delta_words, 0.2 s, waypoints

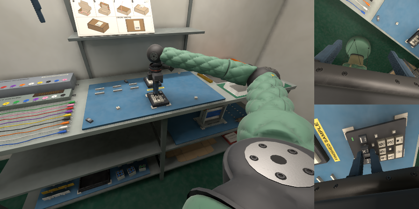R -7 398 667, 0 100 0, 32 0 -95, 17. L -351 25 375, 0 100 0, 77 0 64, 110. Base. Camera 461, 0 60 80, 100 0 0

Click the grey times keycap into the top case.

R down 8 close 5 L right 0
